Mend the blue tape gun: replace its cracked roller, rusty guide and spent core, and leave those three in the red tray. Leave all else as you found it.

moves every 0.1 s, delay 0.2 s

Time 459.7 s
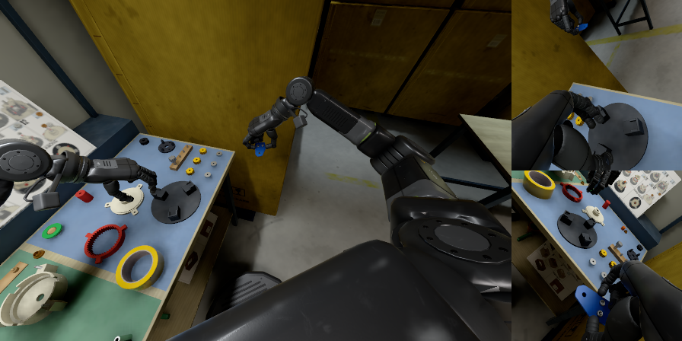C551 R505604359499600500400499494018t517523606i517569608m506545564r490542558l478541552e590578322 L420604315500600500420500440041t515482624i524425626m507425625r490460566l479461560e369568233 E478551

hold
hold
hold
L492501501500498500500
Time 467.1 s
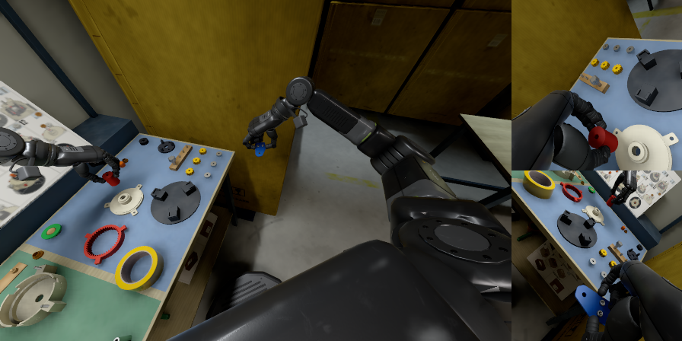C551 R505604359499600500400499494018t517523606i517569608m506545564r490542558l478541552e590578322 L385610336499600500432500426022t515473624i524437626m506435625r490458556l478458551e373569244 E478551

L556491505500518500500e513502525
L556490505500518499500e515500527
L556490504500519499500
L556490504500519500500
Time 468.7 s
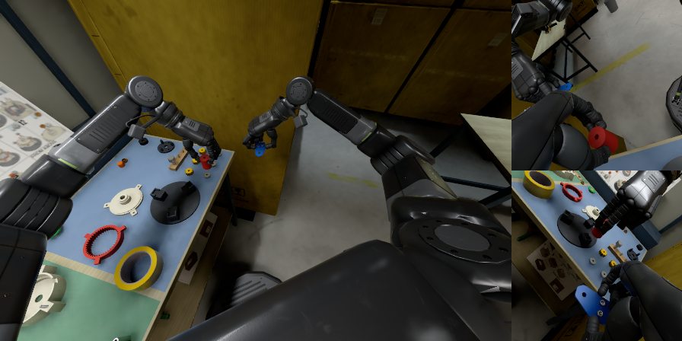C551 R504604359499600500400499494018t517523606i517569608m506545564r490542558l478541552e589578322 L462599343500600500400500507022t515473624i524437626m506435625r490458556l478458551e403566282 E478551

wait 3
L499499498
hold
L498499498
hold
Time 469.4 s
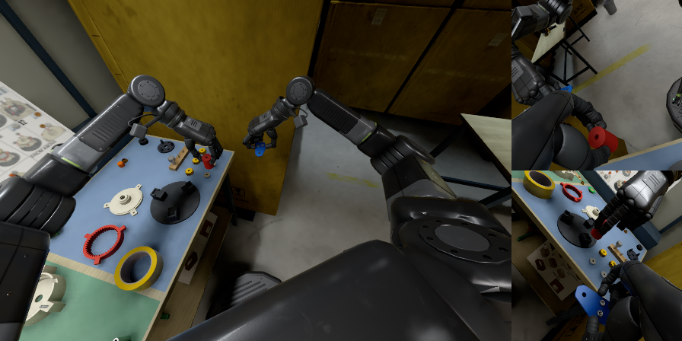C551 R504604359499600500400499494018t517523606i517569608m506545564r490542558l478541552e589578322 L462599343501600500400501508022t515473624i524437626m506435625r490458556l478458551e403566282 E478551

L499499498
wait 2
B500500502
B499500505
B499501509
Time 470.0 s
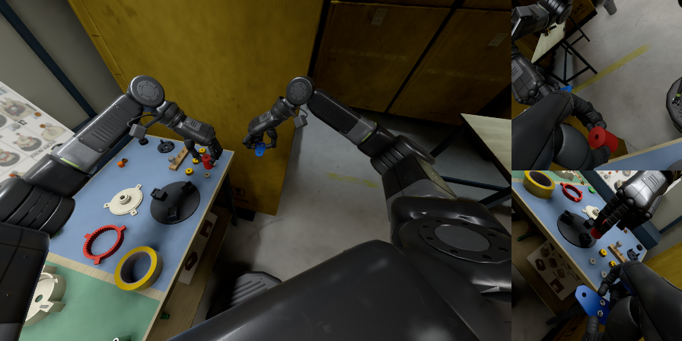C551 R504604359499600500400499494018t517523606i517569608m506545564r490542558l478541552e589578322 L462599343501600500400501508022t515473624i524437626m506435625r490458556l478458551e403566282 E478551

B498501511
B498501513
B497501514
B498501516
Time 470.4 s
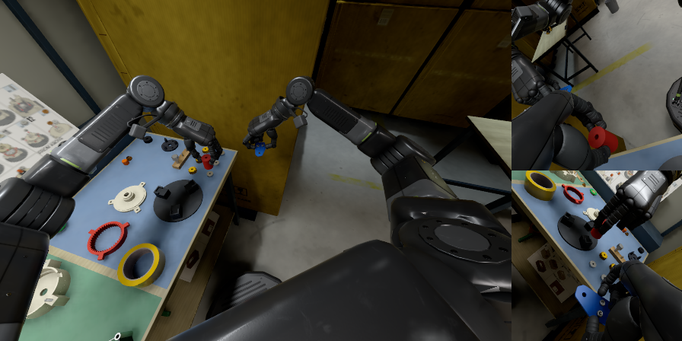C551 R504604359499600500400499494018t517523606i517569608m506545564r490542558l478541552e589578322 L462599343501600500400501508022t515473624i524437626m506435625r490458556l478458551e403566282 E478551

B497501517
B497501517
B497501517
B498501517
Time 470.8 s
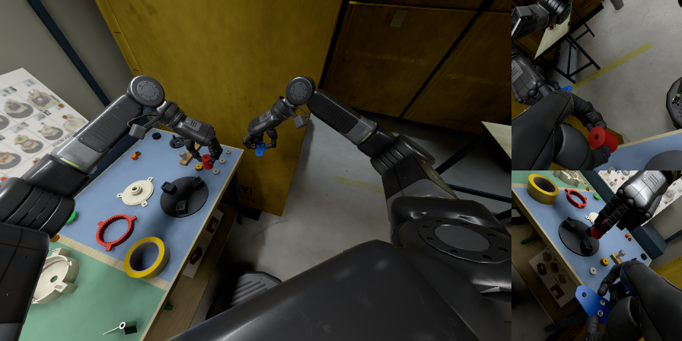C551 R504604359499600500400499494018t517523606i517569608m506545564r490542558l478541552e590578321 L462599343501600500400501508022t515473624i524437626m506435625r490458556l478458551e403566282 E478551

Lt500485496i498510496r500499500 B498501517
B498501515
B498501513
B498501511
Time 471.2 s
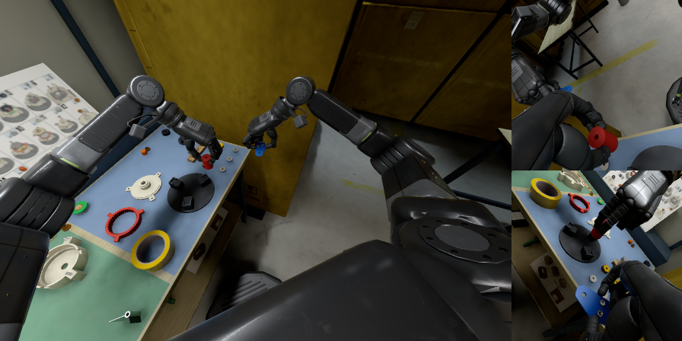C551 R504604359499600500400499494018t517523606i517569608m506545564r490542558l478541552e589578322 L462599343501600500400501508022t514473624i524437626m506435625r490457556l478458551e403566282 E478551

B498501509
B499501506
Lt503485496i499509497m500507498
B500500501
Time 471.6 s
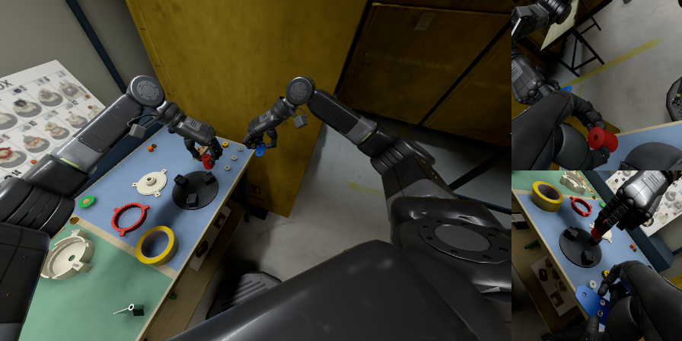C551 R504604359499600500400499494018t517523606i517569608m506545564r490542558l478541552e590578322 L462599343501600500400501508022t513473624i523438625m506435625r490457556l478458551e403566282 E478551

B499500503
B499500506
B499501508
B499501510
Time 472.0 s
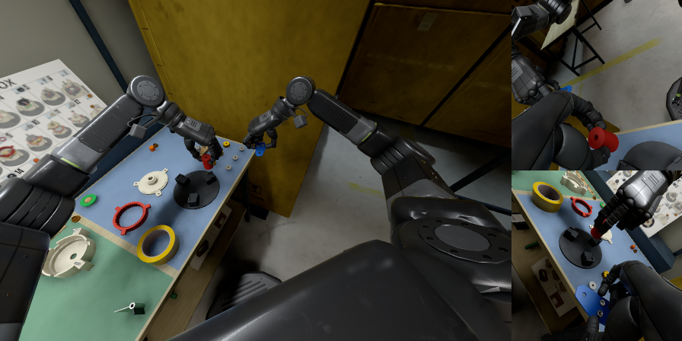C551 R504604359499600500400499494018t517523606i517569608m506545564r490542558l478541552e590578321 L462599343501600500400501508022t514474624i524438625m506436625r490457556l478458551e403566282 E478551

B498501513
B497501515
B497501516
B497501517
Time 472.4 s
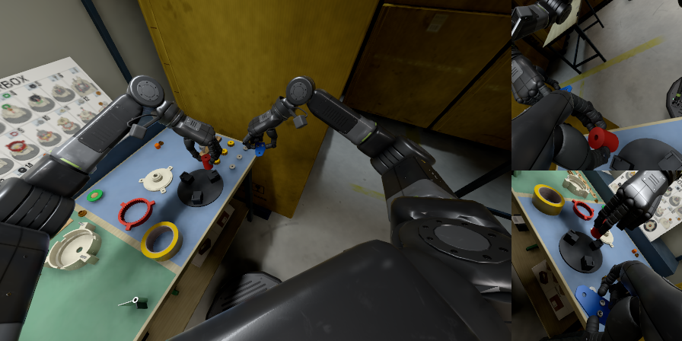C551 R504604359499600500400499494018t517523606i517569608m506545564r490542558l478541552e590578321 L462599343501600500400501508022t514474624i524438625m506436625r490457556l478458551e403566282 E478551

B497501518
B497501518
B498501517
B498501516
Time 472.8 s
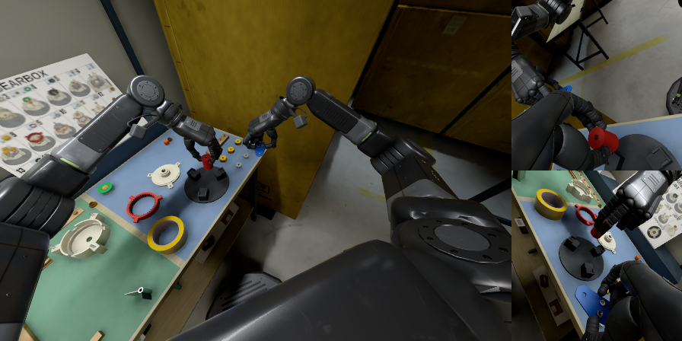C551 R504604359499600500400499494018t517523606i517569608m506545564r490542558l478541552e590578321 L462599343501600500400501508022t514474624i524438625m506436625r490457556l478458551e403566283 E478551

B498501514
Lt503484496m500507497 B498501513
B498501511
B498501508
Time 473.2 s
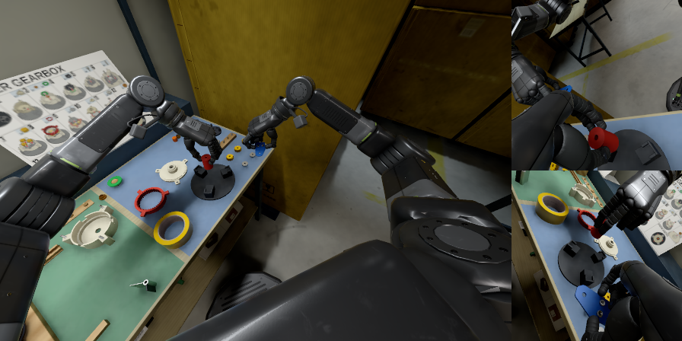C551 R504604359499600500400499494018t517523606i517569608m506545564r490542558l478541552e590578321 L462599343501600500400501508022t514474624i524438625m506436625r490457556l478458551e403566282 E478551

B499501505
B500500503
B499500505
B498501514
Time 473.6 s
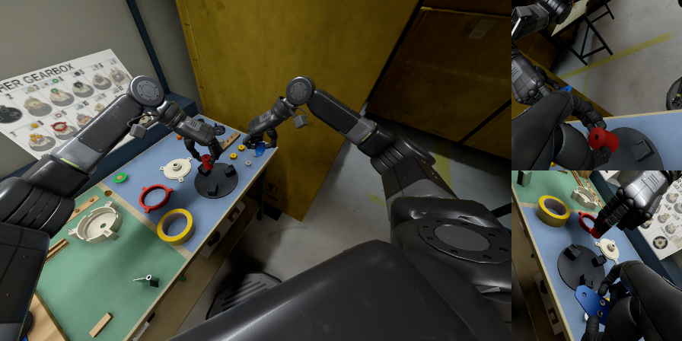C551 R504604359499600500400499494018t517523606i517569608m506545564r490542558l478541552e589578322 L462599343501600500400501508022t515474624i524438625m506436625r490457556l478458551e403566282 E478551

B496502527
B494503540
L498499498500500500500 B492504551
B490504562
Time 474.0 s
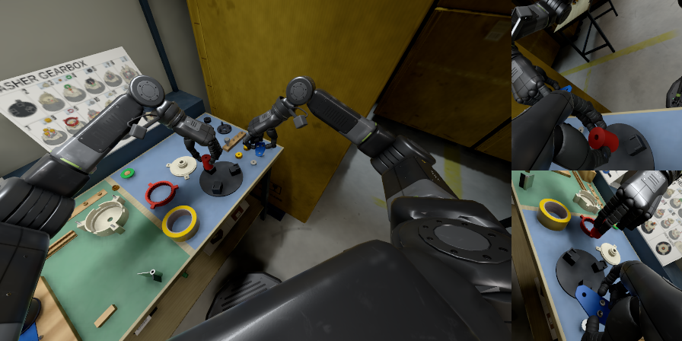C551 R504604358499600500400499494018t517523606i517569608m506545564r490542558l478541552e590578320 L462599343500600500400500508022t515474624i524438625m506436625r490457556l478458551e403566283 E478551

B488504570
L500498498 B487505575
B487505579
B487505581
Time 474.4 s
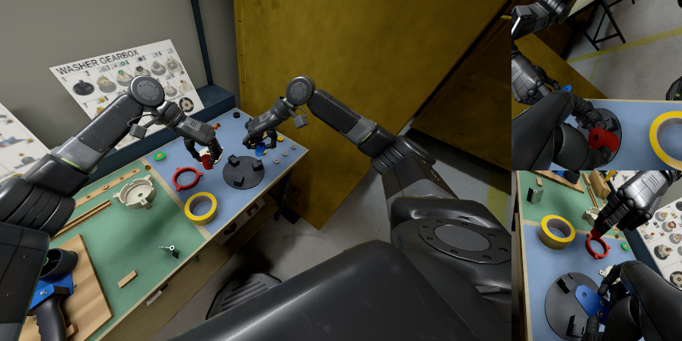C551 R504604359499600500400499494018t517523606i517569608m506545564r490542558l478541552e592578320 L462599343500600500400500508022t515474624i524438625m506436625r490457556l478458551e405566285 E478551

B487505579
B488505577
B489504571
B490504563
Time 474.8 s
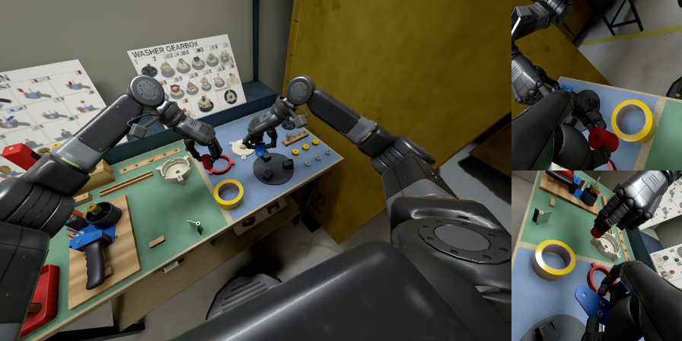C551 R504604359499600500400499494018t517523606i517569608m506545564r490542558l478541552e589578322 L462599343500600500400500508022t515474624i524438625m506436625r490457556l478458551e403566282 E478551

B491504554
B493503543
B495502531
B497501517
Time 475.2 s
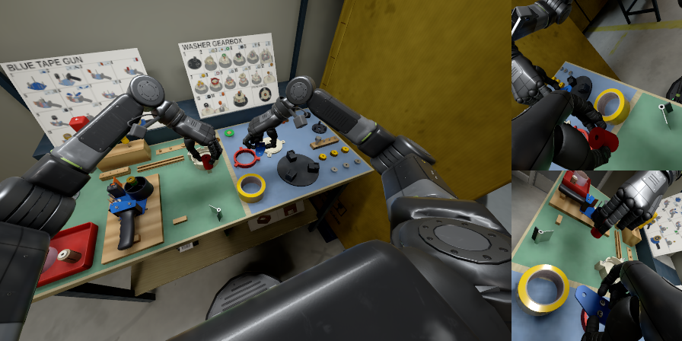C551 R505604359499600500400499494018t517523606i517569608m506545564r490542558l478541552e591578321 L462599343500600500400500508022t515474624i524438625m506436625r490457556l478458551e404566284 E478551

B500502506
B502509500
B505519499
L496499498 B508531500
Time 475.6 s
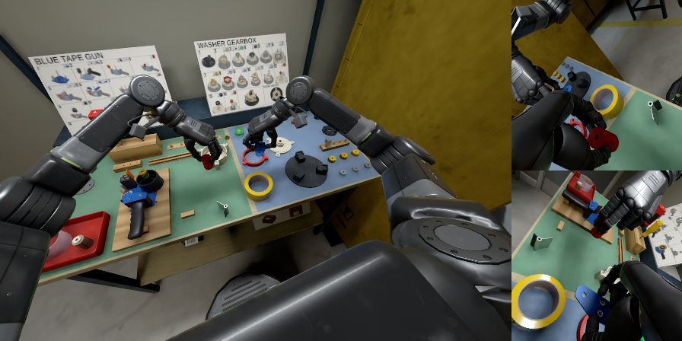C551 R504604359499600500400499494018t517523606i517569608m506545564r490542558l478541552e589578322 L462599343500600500400500508022t515474624i524438625m506436625r490457556l478458551e403566282 E478551

B511541500
B512550500
B514556500
B516562500
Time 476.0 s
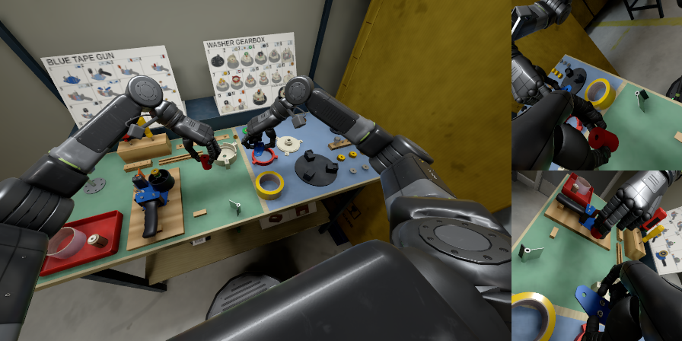C551 R503604359499600500400499494018t517523606i517569608m506545564r490542558l478541552e590578322 L461599343500600500400500508022t515474624i524438625m506436625r490457556l478458551e404566282 E478551

B517566499
B517568499
B517567500
B516566500
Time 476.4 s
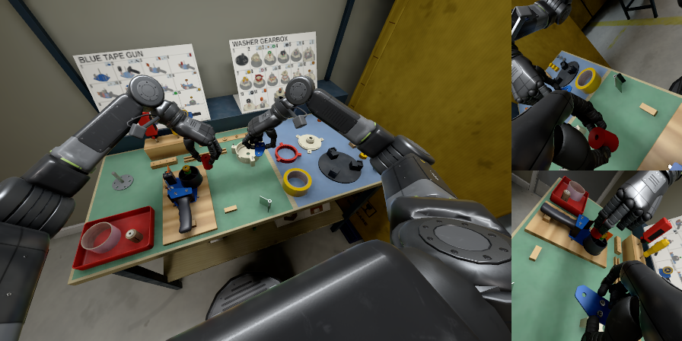C551 R504604359499600500400499494018t517523606i517569608m506545564r490542558l478541552e592578322 L462599343500600500400500508022t515474624i524438625m506436625r490457556l478458551e406566282 E478551

B515562500
B514556499
B513549500
B510540500
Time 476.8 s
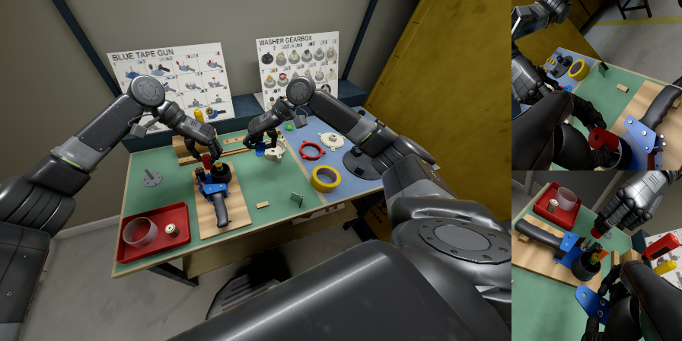C551 R505604359500600500400500494018t517523606i517569608m506545564r490542558l478541552e593578322 L463599343501600500400501508022t515474624i524438625m506436625r490457556l478458551e407566283 E478551

B508530500
B505519500
hold
hold
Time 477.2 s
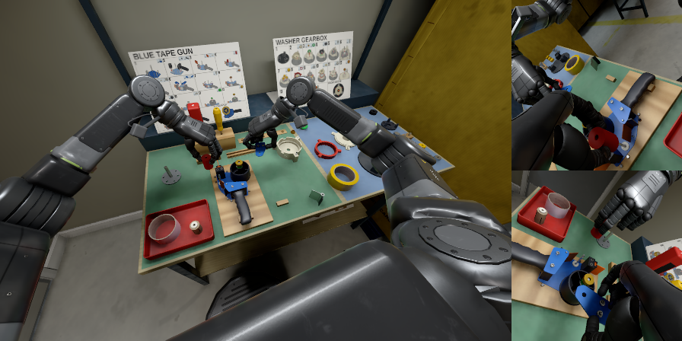C551 R505604359500600500400500494018t517523606i517569608m506545564r490542558l478541552e592578322 L463599343501600500400501508022t515474624i524438625m506436625r490457556l478458551e406566282 E478551

Li498508498
hold
hold
hold
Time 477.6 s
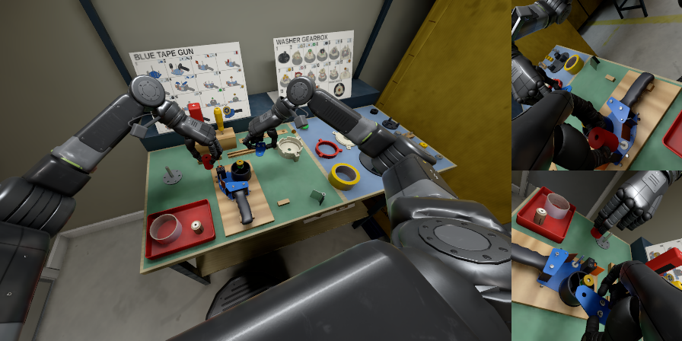C551 R504604359499600500400499494018t517523606i517569608m506545564r490542558l478541552e589578322 L462598343500600500400500508022t515474624i524438625m506436625r490457556l478458551e403566282 E478551

hold
hold
hold
hold
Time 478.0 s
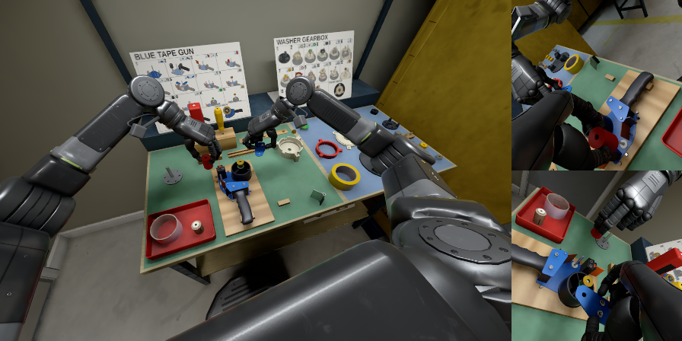C551 R504604359499600500400499494018t517523606i517569608m506545564r490542558l478541552e590578322 L462599343500600500400500508022t515474624i524437626m506436625r490457556l478458551e403566282 E478551

hold
hold
L504506502
L511514505
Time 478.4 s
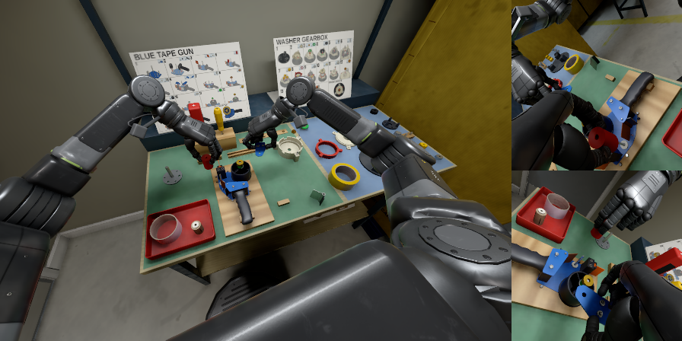C551 R504604359499600500400499494018t517523606i517569608m506545564r490542558l478541552e589578322 L462599343500600500400500508022t515474624i524437626m506436625r490457556l478458551e403566282 E478551

L515520506500501501500
L514521505
L509520503501501500500
L504518501
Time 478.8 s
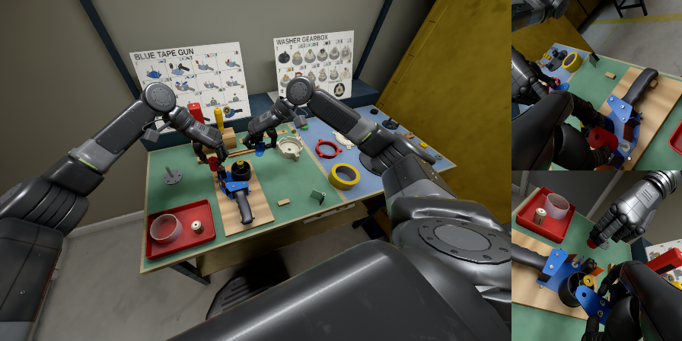C551 R504604359499600500400499494018t517523606i517569608m506545564r490542558l478541552e589578322 L467605345500600500400500509022t515474624i524437626m506436625r490457556l478458551e407568284 E478551

L501511500
hold
hold
hold
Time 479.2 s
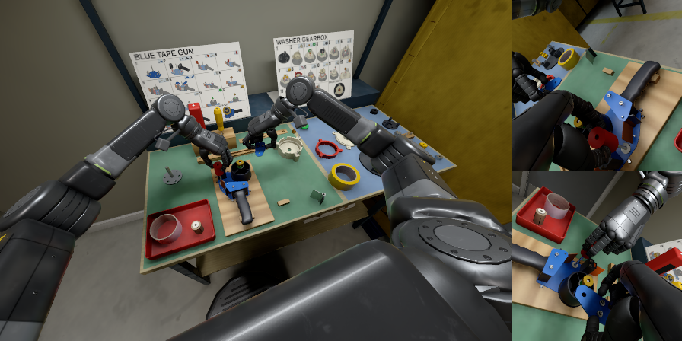C551 R504604359499600500400499494018t517523606i517569608m506545564r490542558l478541552e589578322 L469611346500600500400500509022t515474624i524437626m506436625r490457556l478458551e410572284 E478551

L499499499
L499502499500500499500
L499504499499500499500
L499505499499500498500
L499505499499500499500
L499505499499500499500
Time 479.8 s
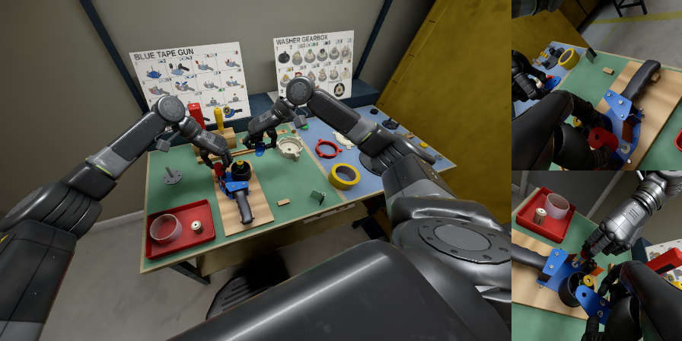C551 R504604359499600500400499494018t517523606i517569608m506545564r490542558l478541552e589578322 L469613346501600500400501509022t515474624i524437626m506436625r490457556l478458551e410573284 E478551

L499505498
L499505498
L499504499
L499503499
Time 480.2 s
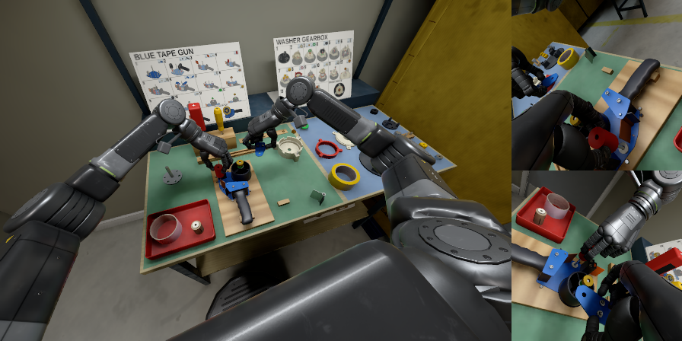C551 R504604359499600500400499494018t517523606i517569608m506545564r490542558l478541552e589578322 L468615347502600498400502509022t515474624i524437626m506436625r490457556l478458551e411574284 E478551

hold
hold
hold
L500505499
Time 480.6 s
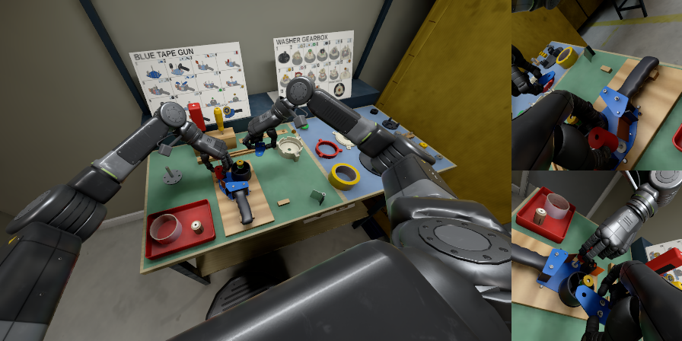C551 R504604359499600500400499494018t517523606i517569608m506545564r490542558l478541552e589578322 L468617347502600498400502509022t515474624i524437626m506436625r490457556l478458551e411575284 E478551

L500512499
L500517498
L499517498
L499516499
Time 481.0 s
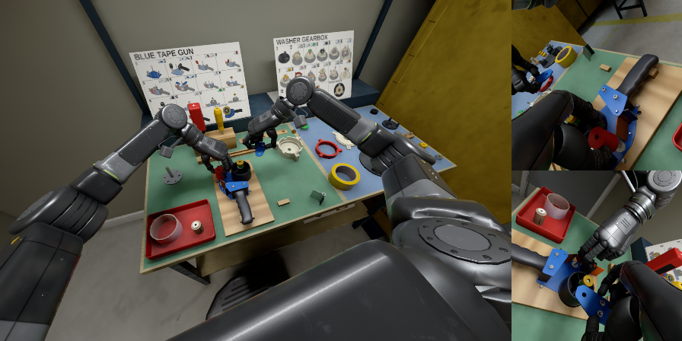C551 R504604359499600500400499494018t517523606i517569608m506545564r490542558l478541552e589578322 L468619347502600498400502509022t515474624i524437626m506436625r490457556l478458551e412576284 E478551

L500514499t500488497i499506498m500505498
L500509499t500496499i500502499m500502499
Lt500501500i500499500m500499500e499497500
Lt500501500i500499500m500499500
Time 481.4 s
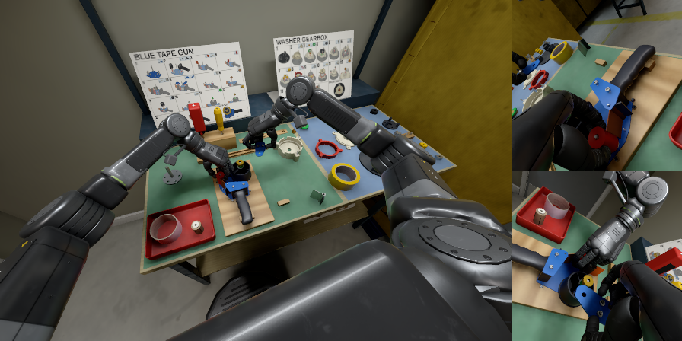C551 R504604359499600500400499494018t517523606i517569608m506545564r490542558l478541552e589578322 L468626347502600498400502509022t515474624i524437626m506436625r490457556l478458551e413579283 E478551

Lt500502500i500498500m500498500
Lt500502500i500498500m500498500
Lt500505500i499493500m500494500r500501501l500501501
Lt500505500i500491500m500493500r500501502
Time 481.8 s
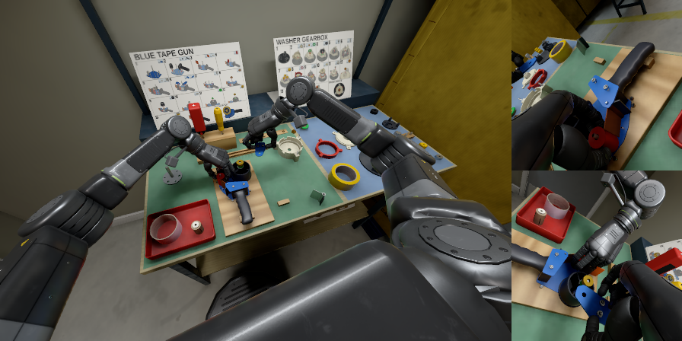C551 R504604359499600500400499494018t517523606i517569608m506545564r490542558l478541552e589578322 L468627347502600498400502509026t515476624i524435626m507434625r490457556l478458551e413579283 E478551

Lt500503500i500493500m500495500r500502506l501502505
Li500497500r500501504l501501504
Lt500499500r500503504
Lr500502504l501501503
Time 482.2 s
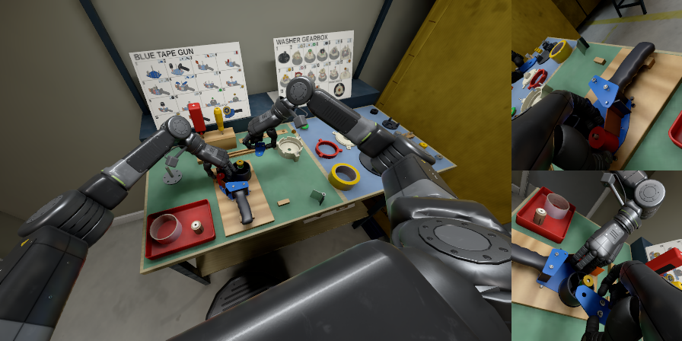C551 R504604359499600500400499494018t517523606i517569608m506545564r490542558l478541552e589578322 L468627347502600498400502509038t515480624i524427626m507427625r490458558l478460553e412579283 E478551

hold
Ll501501503
Lr500499501l500500502
L499497498r500499501
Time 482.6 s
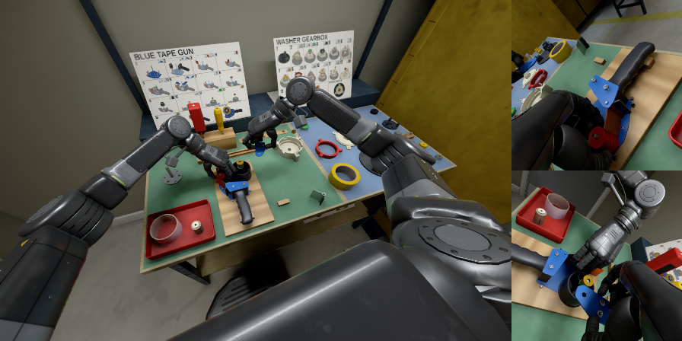C551 R504604359499600500400499494018t517523606i517569608m506545564r490542558l478541552e589578322 L468627347502600498400502509038t515480624i523426626m507427625r490461564l479461557e412579283 E478551

L499490498r500499501
L499482499
L500475499
L500473498
L500475498
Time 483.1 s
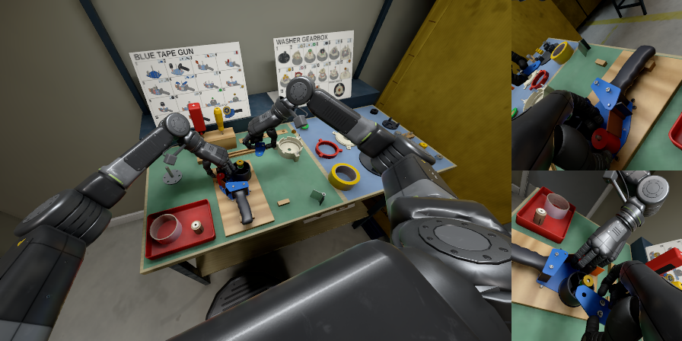C551 R504604359499600500400499494018t517523606i517569608m506545564r490542558l478541552e589578322 L468625346502600498400502509038t515480624i523426626m507427625r490460566l479461559e412577283 E478551

L499480499
L499488499
hold
hold
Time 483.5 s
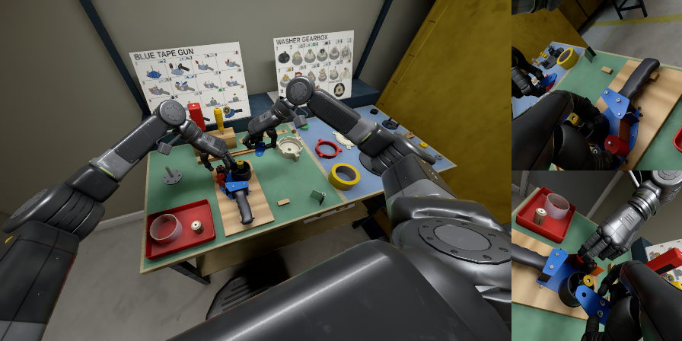C551 R504604359499600500400499494018t517523606i517569608m506545564r490542558l478541552e589578322 L468615346502600499400502509038t515480624i523426626m507427625r490460566l479461559e411573284 E478551

hold
Lt500501500i500499500
Lt500508501i499491501m499510495
Lt500519501i496479501m498525477
Lt500527500i493473499m499526462
Lt501525498i494478497m503518459
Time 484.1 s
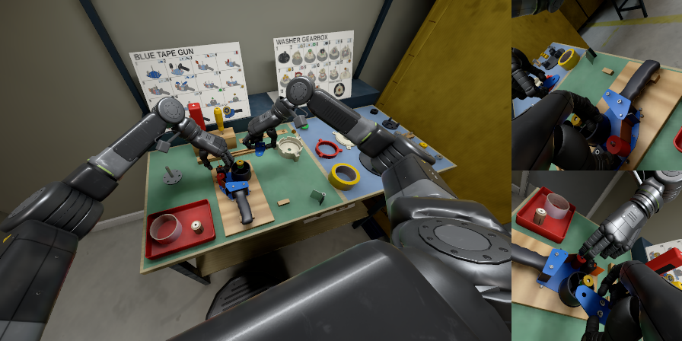C551 R504604359499600500400499494018t517523606i517569608m506545564r490542558l478541552e589578322 L468614347502600498400502509042t515484625i523421627m506433622r490460566l479461559e411573284 E478551

Li496488497m502504475
Li498496498m500501488
Lt500502499m500500495
hold
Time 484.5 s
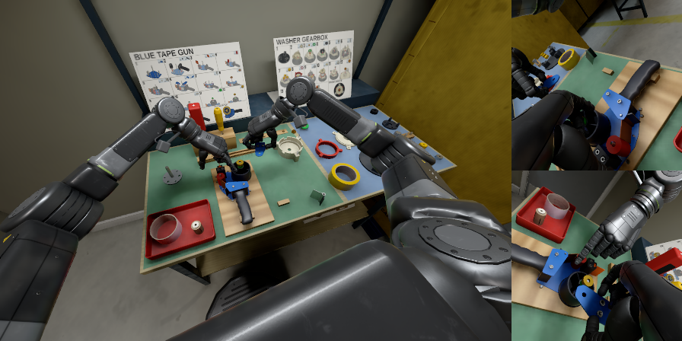C551 R504604359499600500400499494018t517523606i517569608m506545564r490542558l478541552e589578322 L468614347502600498400502509070t515511623i516395624m506456578r490460566l479461559e411573284 E478551

L499498498t500493501i500502500
L498499494500497500500t500487501i500507500
L496500489500494500500t500485500i500510500
L494501484501491500500t500487494
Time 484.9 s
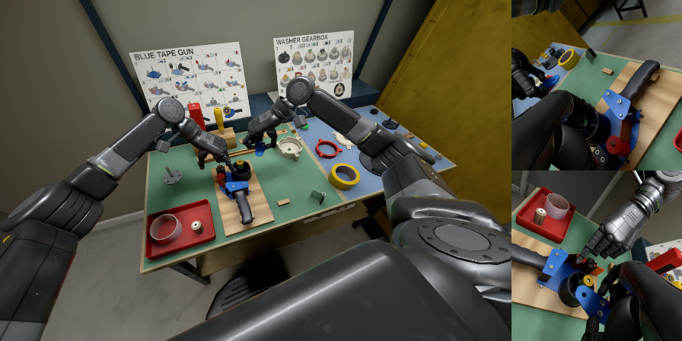C551 R504604359499600500400499494018t517523606i517569608m506545564r490542558l478541552e589578322 L468613346502600498400502509065t516508624i515401626m506456575r490460566l479461559e410573284 E478551

L493501481501489500500t500487487i500509491
L492502477500487500500t500489484i500511484
L492503474500486500500t500490488i500511483
L492503472500484500500t501488494i501509490
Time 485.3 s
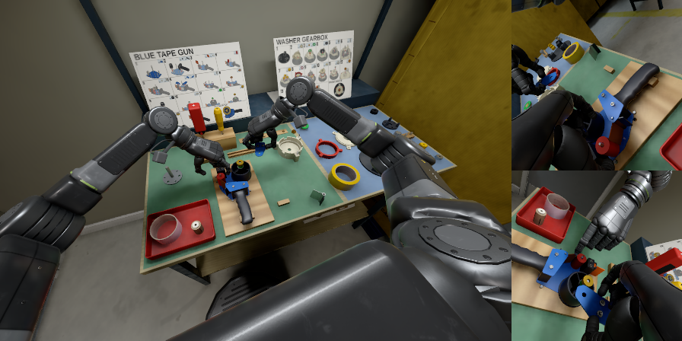C551 R504604359499600500400499494018t517523606i517569608m506545564r490542558l478541552e589578322 L466614340502600499400502495038t516489615i515415621m506456575r490460566l479461559e403576278 E478551

L491503471500483500500t501490498i501510497e472503472
L490502470500483500500t501495499i502511499
L490503469500483501500t501494500i501505500
L490503469500483501500t500497500i500502500
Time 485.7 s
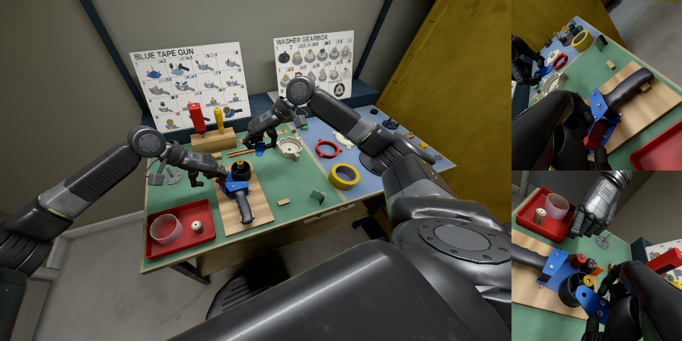C551 R504604359499600500400499494018t517523606i517569608m506545564r490542558l478541552e589578322 L463616329502600500404502472019t517476607i517428608m506456575r490460566l479461559e391579268 E478551

L490503470500482500500t499503499i500502499m500500499
L490503471500482500500t500503500i500502500
L491503471500483500500t500498500i500502500
L492503472500484500500t501497500
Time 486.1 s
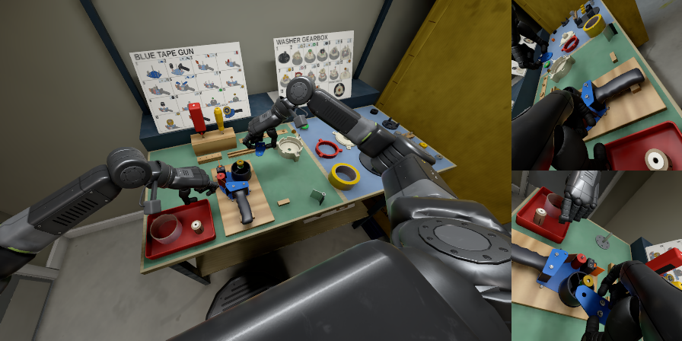C551 R505604359499600500400499494018t517523606i517569608m506545564r490542558l478541552e589578322 L459617317501600501414501450015t517475606i517433607m506456574r490460566l479461559e382579255 E478551

L492504476500486500500t500500499
L493505480499488501500t501498499i501504499m500500499r500500499l500499499
L495507484499491501500t500499500i500501500m500500501r500500501l500500501
L497508488500494500500t500498500i500502499m500500501r500499500l501500500
